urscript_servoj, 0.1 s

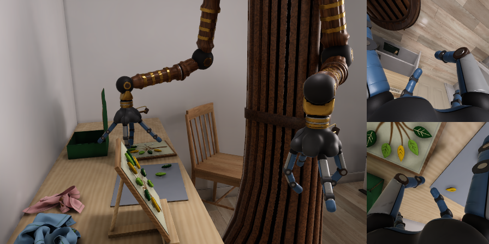R joints -59 -20 68 89 19 -82 -60, 432 -472 102, 0 1 -100, 65 76 0, 29, tips 0 -24 179, 144 0 159, 0 24 179, -145 0 158. L joints 5 -26 18 111 8 -87 -65, 302 395 144, 0 0 -100, -73 68 0, 56, tips 0 38 179, 146 0 157, 0 -38 179, -146 0 158. Torso joints 713. Base. Camera 1084 837 545, -58 -78 -23, -80 60 -3
servoj([-1.0271, -0.3551, 1.1939, 1.5480, 0.3386, -1.4248, -1.0550]) # right
rq_move(218) # right
set_thumb([0.000, -0.024, 0.179]) # right
set_index([0.144, 0.000, 0.159]) # right
set_middle([0.000, 0.024, 0.179]) # right
set_ring([-0.145, 0.000, 0.158]) # right
servoj([0.0848, -0.4462, 0.3118, 1.9434, 0.1318, -1.5172, -1.1288]) # left
rq_move(182) # left
set_thumb([0.000, 0.038, 0.179]) # left
set_index([0.146, 0.000, 0.157]) # left
set_middle([0.000, -0.038, 0.179]) # left
set_ring([-0.146, 0.000, 0.158]) # left
set_torso([0.713])
set_base([0.000, 0.000, 0.0000])

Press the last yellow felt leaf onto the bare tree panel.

servoj([-0.9556, -0.2399, 1.1725, 1.5386, 0.2196, -1.4513, -0.7786]) # right
set_index([0.147, 0.000, 0.157]) # right
set_middle([0.000, 0.023, 0.179]) # right
set_ring([-0.146, 0.000, 0.158]) # right
servoj([0.0850, -0.4464, 0.3123, 1.9431, 0.1329, -1.5169, -1.1295]) # left
rq_move(183) # left
set_index([0.146, 0.000, 0.158]) # left
set_middle([0.000, -0.037, 0.179]) # left
set_base([0.000, 0.000, -0.0002])
